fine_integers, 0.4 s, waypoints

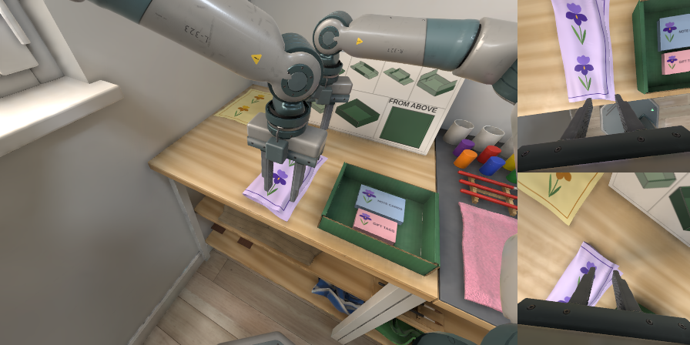R 623 -259 69, -1 0 -100, -24 -97 0, 38. L 435 -118 78, 3 -3 -100, -63 -78 0, 51. Base. Head -10 45. Camera 135 -16 446, 69 -12 -71, -17 -98 0
62298,-25865,6900,-31168,3829,139,3846,43513,-11845,7807,29475,-10387,530,5065,0,0,0,-1739,7839

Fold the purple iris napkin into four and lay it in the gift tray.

62599,-25309,7100,-31298,-976,159,3705,43772,-10368,9307,29073,-10246,1999,6656,3,26,13,-1732,7840
